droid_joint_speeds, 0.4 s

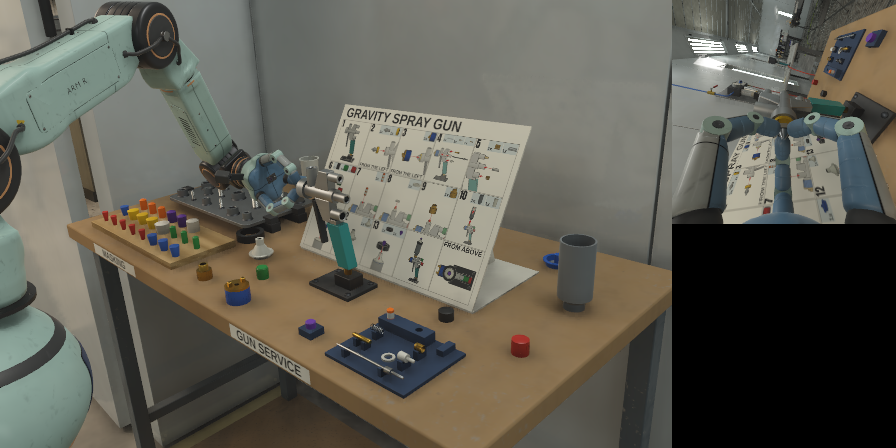R joints -24 59 82 -70 106 -12, 485 -9 945, -1 -100 0, 28 -1 -96, 10, tips 0 -13 132, 10 7 131, -12 5 131. Torso joints 260. Base. Camera -170 -836 1268, 62 70 -35, 73 -68 -7

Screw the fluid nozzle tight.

[0.01, 0.00, 0.00, 0.00, 0.00, 2.18, 1.00, 0.000, 0.000, 0.000, 0.001, -0.002, 0.002, 0.000, 0.000, 0.000, 0.000, 0.000, 0.000, 0.000]
